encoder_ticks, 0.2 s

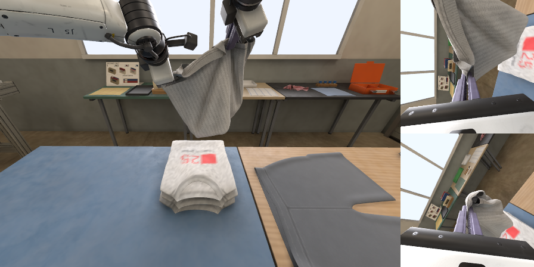R joints 133 14 -107 64 -96 64 -59, 704 -91 505, 86 1 -50, -46 -38 -80, 6. L joints 133 19 -119 81 -104 55 -3, 702 104 405, 86 1 -51, -49 -26 -83, 6. Torso joints 323. Base. Head 0 31. Camera 160 0 515, 85 0 -52, 0 -100 0
3557,2208,833,2773,952,2772,1378,6,3559,2259,690,2972,869,2672,2009,6,323,0,0,2048,2047,2406

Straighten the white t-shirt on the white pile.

3558,2208,833,2773,952,2772,1378,6,3558,2259,690,2973,867,2672,2011,6,323,0,0,2048,2047,2406
